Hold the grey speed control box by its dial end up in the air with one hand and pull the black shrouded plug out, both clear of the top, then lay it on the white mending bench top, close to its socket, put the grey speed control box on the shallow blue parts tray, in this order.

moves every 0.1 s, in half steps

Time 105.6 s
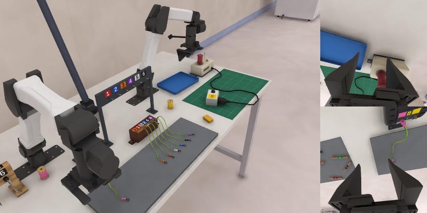C534 R442653372499600502564500577075 L531656608500600501563499577075

hold
L511492495502500496500
L525478486503500492500
L549460473508500485500
L573440457510502477500
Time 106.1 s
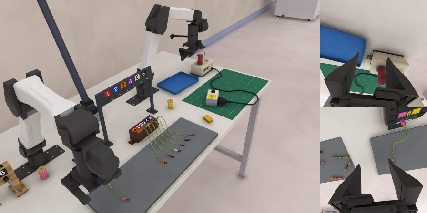C534 R442653372499600502564500577075 L536653604505600503563495577075

L584426438511502471500
L584424426509500469500
L579426413505498470500
L573434407501496472500
L566448398496490478500
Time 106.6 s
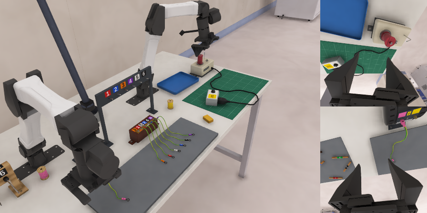C534 R442653372499600502564500577075 L555639585526596507559479578075

L555464389493486485500
L546490384490480495500
L533522389489474507500
L522556394490468519500
L512576397491468527500
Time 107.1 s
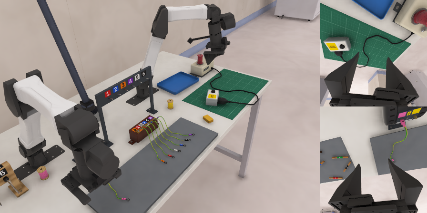C534 R442653372499600502564500577075 L564643558522597504542487590075

L510578396493472527500
L510574395495476526500
L515562389498482520500
L513552383498488516500
L514540381497492510500
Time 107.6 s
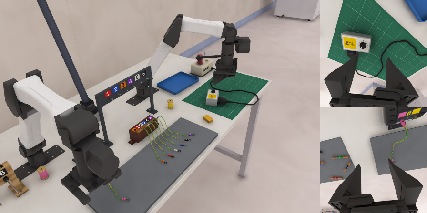C534 R442653372499600502564500577075 L567658531505600502528497596075

L512532381495496506500
L508524398496498504500
L504516422496500504500
L501510452
hold
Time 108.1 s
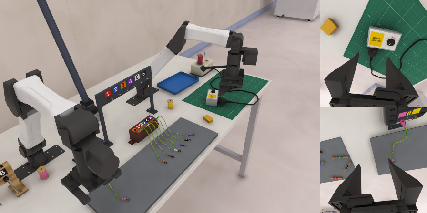C534 R442653372499600502564500577075 L569662513504600499527500596075

hold
hold
L498522498498498502485
L498538498
L494556497498498500500
L496558500496496498500
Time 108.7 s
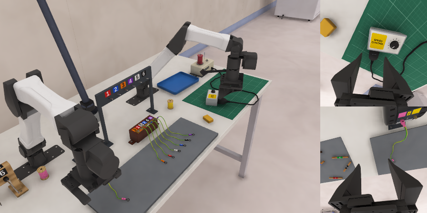C534 R442653372499600502564500577075 L569668513504600499527500596060

L498554498
L500542498496498496500
L500528498
L498518500
hold
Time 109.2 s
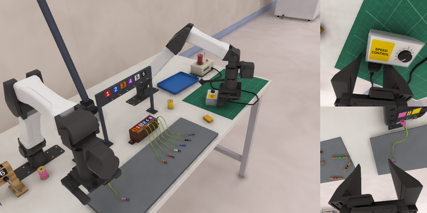C534 R442653372499600502564500577075 L569679513506600497526501596060

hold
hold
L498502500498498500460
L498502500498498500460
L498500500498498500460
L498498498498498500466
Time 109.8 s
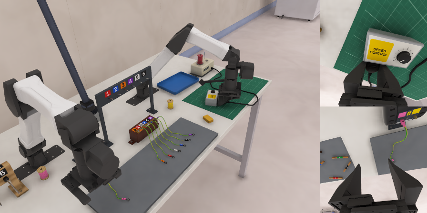C534 R442653372499600502564500577075 L569679513506600497526501597030

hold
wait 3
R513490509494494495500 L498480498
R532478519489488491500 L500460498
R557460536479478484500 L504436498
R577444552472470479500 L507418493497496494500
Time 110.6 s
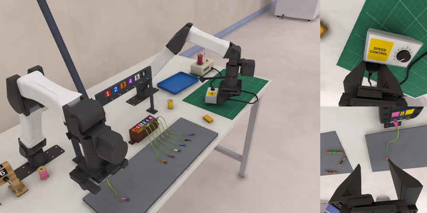C534 R449650377504600494555503583075 L568673513505600498526501597031

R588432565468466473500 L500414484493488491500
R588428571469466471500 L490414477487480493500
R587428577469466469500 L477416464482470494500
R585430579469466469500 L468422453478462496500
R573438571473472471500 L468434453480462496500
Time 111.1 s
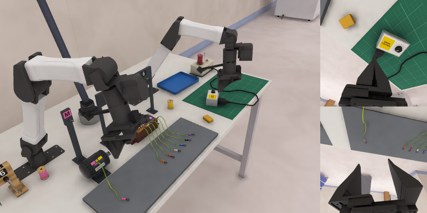C534 R470636394530592475531515594075 L565656505511599488504512599000

R542456542484484480500 L477462472488478499500
hold
hold
R500500500500500500500 L502500500500500500540
L506504505502504500540
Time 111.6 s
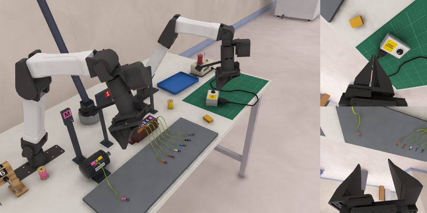C534 R473634398535590474527517595075 L564654504512598486498515599015

L509510509506512501540
L516522520510520503538
L519532528514524505500
L523538534518526506500
L523536534518528504500
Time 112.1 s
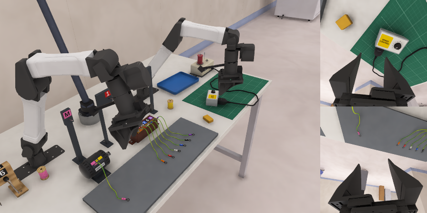C534 R473634398535590474527517595075 L567659509508599493516505599064

L519528528512522503500
L514520521508516503500
L509512515506508503500
L505508509
hold
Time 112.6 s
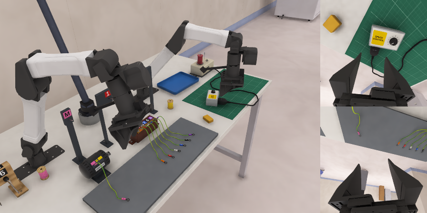C534 R473634398535590474527517595075 L569662512507600497525501597064

hold
L501522508502500502496
L501542510
L499560512
L497566512
L499562512
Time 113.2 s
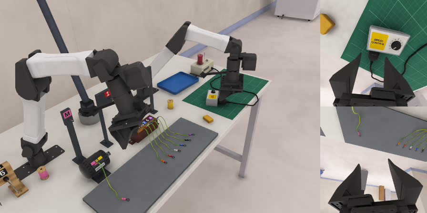C534 R473634398535590474527517595075 L570669512507600497525501597064

L499554510
L499540508
L497530506
L497522506
hold
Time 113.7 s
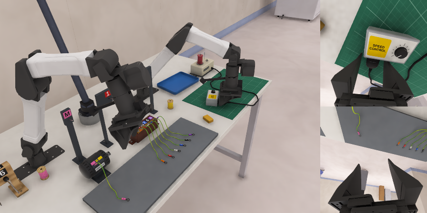C534 R473634398535590474527517595075 L570677513507600497525501597060

hold
L497512506504500502460
L497512506504500502460
L497514506502498504460
L498514504502500504464
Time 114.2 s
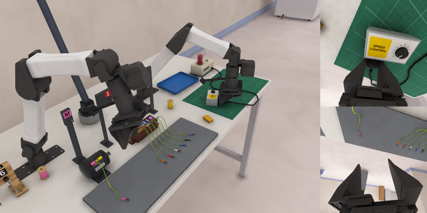C534 R473634398535590474527517595075 L570677513507600498525500597030

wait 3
L498512504
hold
hold
R513488509497496494500 L498490504502500502500
R528476523491492487500 L498464504502498502500
R546458543484486478500 L498434498498494500500
R560440562481480470500 L499412486494488495500
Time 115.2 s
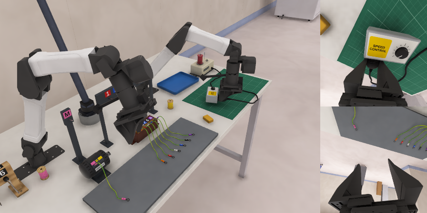C534 R479631404543585470523522595075 L569671512506600497523501597030

R565428575479476464500 L487398465485476492500
R565422579478478462500 L477386448477464490500
R560422584477480464500 L463382428469454491500
R560424588477480464500 L456382417465446493500
R560430590479482464500 L450384417462442496500
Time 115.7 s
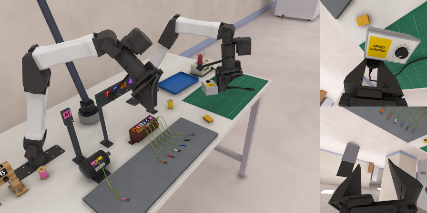C534 R494616424569564467513533593075 L563648498514597480488522597030

R560442590479486464500 L449390425462444500500
R559446592479490464500 L455392427462444502500
R557446594481492464500 L461388428460444502500
R553446594481496464500 L465378428456446502500
R551444595482500462500 L467370430452448499500
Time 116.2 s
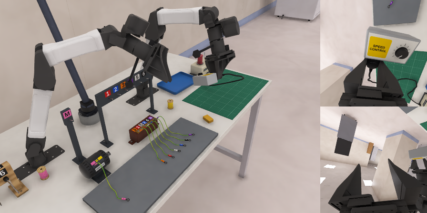C534 R505604443585538464518542589075 L555627483524590463449544574030

R547444597484502460500 L467368430448450501500
R544442601484506458500 L463366430446450501500
R539446596486510458500 L462370436445456503500
R535452594490512459500 L461374442447460503500
R523464575493510467500 L470396455456470500500
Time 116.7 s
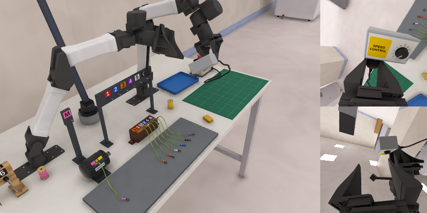C534 R516590467589501455540542581075 L547600468540573445423560523030

R515476554496506478500 L479420468466480497500
R507488531497504488500 L488444481478490496500
hold
hold
R503504506500500500500
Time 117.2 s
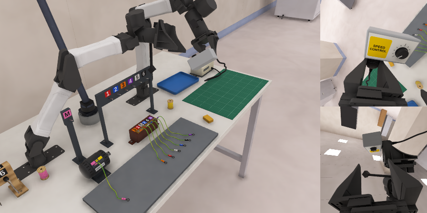C534 R517587472588494453545540580075 L545596466543570443421559513030

hold
hold
R511512495498498498500
R522520484496494496500
R533528471495490491500
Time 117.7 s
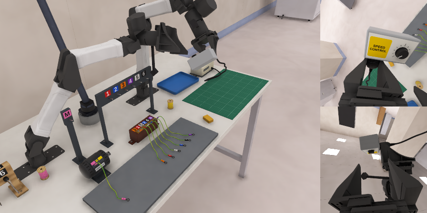C534 R520590471589491456544540580075 L545596466543570443421559513030

R539520452497488486500
R542510444500490482500
R541504448502492484500
R539508452503498490500
R536514457
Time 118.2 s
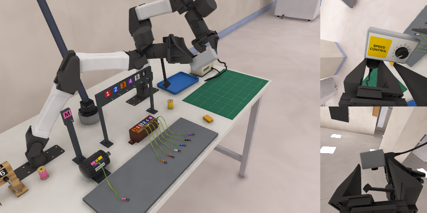C534 R529594461591481462542536583075 L546596466544570444421560513030

R528518477
R523520492500498500500
hold
hold
hold
R508514499500500502460
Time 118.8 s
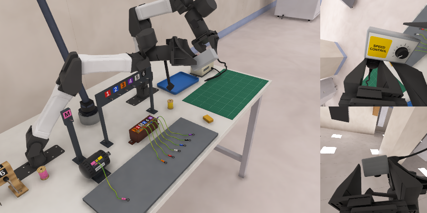C534 R532595459591481462542536583075 L546596466544570444421560512030

R508514499500500502460
R508514501500500502460
R507512495500502500490
R507512495500502500490
R507512495500502500490
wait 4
R468434416520530476500 L520520542516482500500
R429364340539556454500 L543570593542462506500
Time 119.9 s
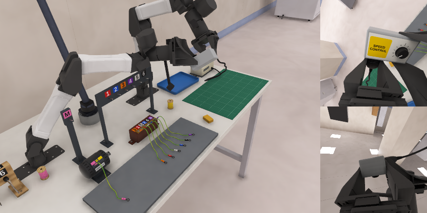C534 R532595458591481462542536583056 L546596466544570444421560512030

R392324287552576439500 L553600632561450512500
R360296245566590426500 L562624669575438515500
R337280219574602417500 L565640693585432518500
R316272199581610413500 L570652710593428519500
R314270201581610411500 L568654712594428521500
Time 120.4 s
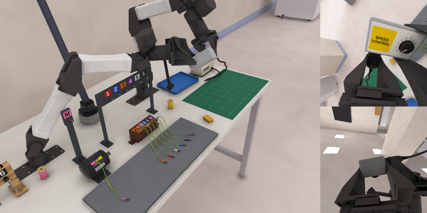C534 R528591448582480446558527577056 L551601475550576460419558510030

R328278224575600415500 L559642695586434521500
R405352384536536445500 L503552557529484511500
R493454556497480486500 L475478447486518499500
R556538646474452516500 L467444410467530493500
R579580658467446529500 L463426406461532488500
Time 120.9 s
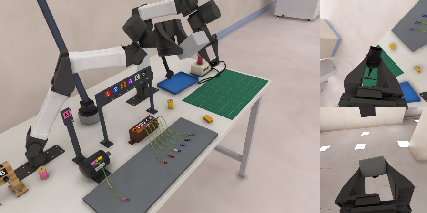C534 R521574437571471436568508573056 L552607478547582467415552511030

R564580609475462526500 L476436437469522489500
R536552546 L489456471
hold
hold
hold
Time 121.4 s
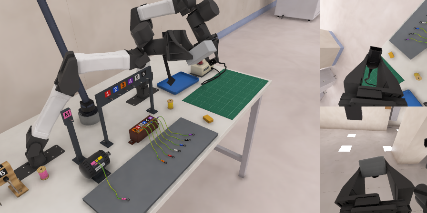C534 R527583446581474447559521578056 L550604473546578458417555512030

hold
hold
hold
R502492502 L501486508499510492500
L502502522505520492500
L498540538517536494500
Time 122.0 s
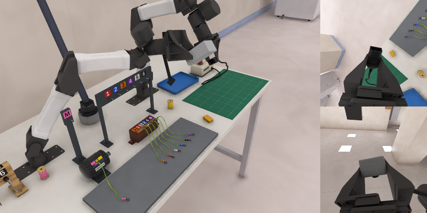C534 R527584446581474447558521578056 L550604475545578457419556518030

L495584554528546499500
L486612559536556502500
L478616556538560502500
L471616549538564502500
L465614545536562500500
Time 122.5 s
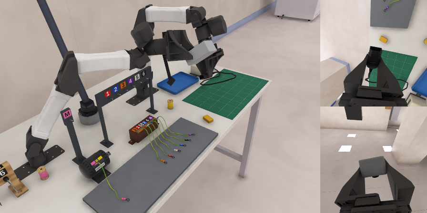C534 R527584446581474447559521578056 L546630488526590465444543571030

L461610544536562500500
L458608544536562500500
L456606544536566502500
L452604541534568501500
L455600546534568503500
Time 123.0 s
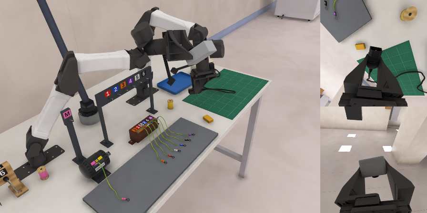C534 R527584446581474447559521578056 L535655499513598483492518598030

L457594550532564503500
L465588549530558503500
L470584541524550504500
L481576528516534504500
L488568517510518503500
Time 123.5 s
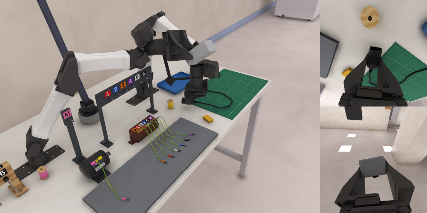C534 R527584446581474447559521578056 L529673508507600497529501596030

L493554507
L494540503
L496526502
L498520502
hold
hold
L500500500500500500500
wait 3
L500502500500500500515
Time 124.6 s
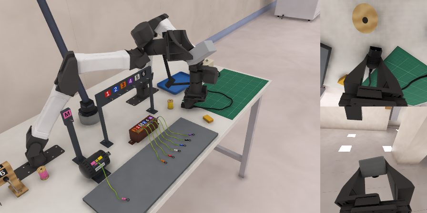C534 R527584446581474447559521578056 L529679509507600498531500595030

hold
hold
hold
R500492502
R498504504500492502500 L500494500502502500500
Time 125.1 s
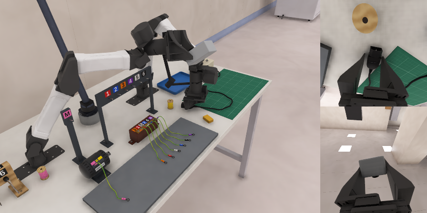C534 R527584446581474447558522578056 L529679509507600498531500595045

R494524503499486510500 L502484498
R490550503496478524500 L505458492498500500500
R486564495493474531500 L508434483492494499530
R483570490493470535500 L501422466481482506500
R481574492494470538500 L491422449472470515500
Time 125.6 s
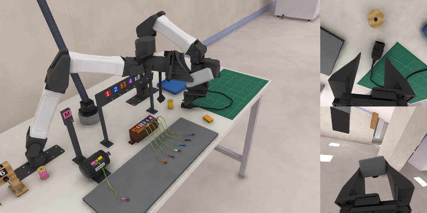C534 R527606448593497463535541584056 L528670506503600495527504596066

R474580499496468542500 L487424432465458525500
R469586507496466546500 L486422420463450533500
R462586516500464546500 L490416413460448538500
R459578524504464545500 L494414413460450540500
R464552539508460539500 L498408415462452542500
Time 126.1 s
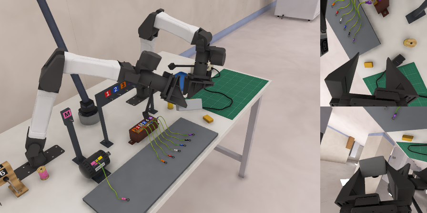C534 R520635451592539491487550585056 L525651487486591462484536592075

R477516552513460529500 L502408422464456541500
R493484554517466516500 L506422438471464533500
R510468545516476504500 L508444457478474524500
R515472528510486497500 L506468477488486515500
hold
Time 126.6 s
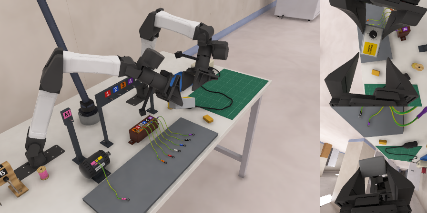C534 R515639463581556519455537582056 L525635474478576439452546575075

hold
L504498498498498502500
hold
L504498496
L501504488500500502500
L500512476500502502500
L496530463502504504500
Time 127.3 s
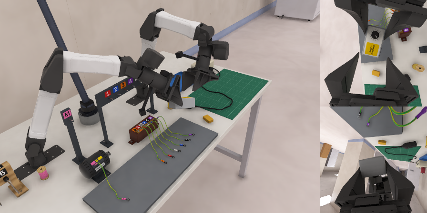C534 R515639463581556519455537582056 L525635473477576439452546575075

L486546454503506506500
L480556458505506507500
L479554468507504507500
L484544478
L487532487
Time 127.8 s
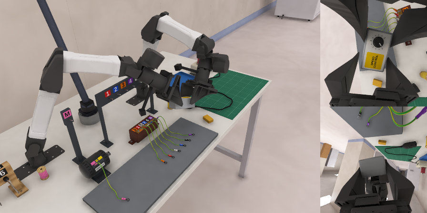C534 R515639463581556519455537582056 L521644464473576442453543578075

L493520493
L496514498504500502500
hold
L498510500504500502460
L498510500504500502460
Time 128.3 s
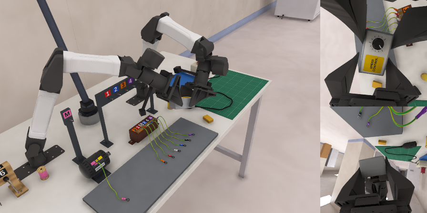C534 R515639463581556519455537582056 L521646463472576442453542578073

L498508500504500502460
L498508500504500502490
L498508500504500502490
L498508500504500502490
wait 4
R514486497503500494519
hold
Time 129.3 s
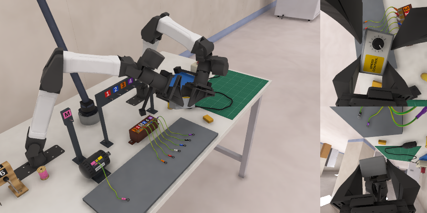C534 R515639463581556519455536582075 L521646463472577442453542578056

L498508500502500502500
L498506498
R506492499500502498500 L502502498
R495508493500502504500 L512492503496502502500
R481522488497500508500 L521484512496504498500
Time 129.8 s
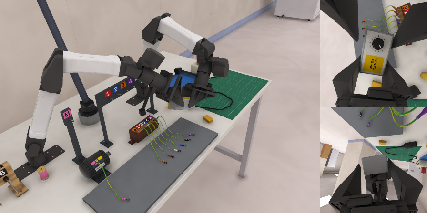C534 R515640462580557519455536582075 L522647464472577443454541579056

R471520487497500508500 L527492533501510492500
R463506484497500506500 L516508560510520485500
R464486482 L489524591518534480500
R468474483 L467530609522546476500
R470472483 L458526620525554474500
